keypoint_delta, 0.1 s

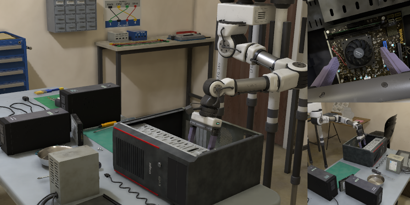R 175 621 1543, -21 96 -16, -64 -1 77, 88. Base. Camera 731, 0 28 96, 100 -1 0

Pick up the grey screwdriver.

R500488501501500500501500500 B500500500
